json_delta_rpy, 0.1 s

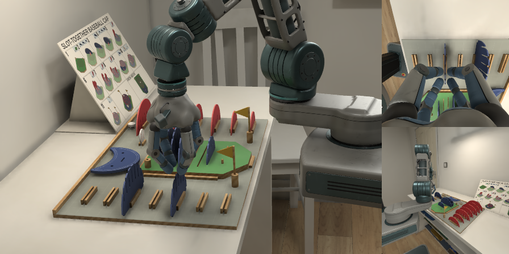R 392 301 864, 0 0 -100, 83 -55 0, 19, tips 0 -19 158, 19 0 158, 0 19 157, -18 0 157. Base. Camera -162 1407 1426, 39 -84 -36, -91 -41 -5

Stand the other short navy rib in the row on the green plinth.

{"arm": {"position": {"x": 0.0, "y": 0.2, "z": -4.1}}}
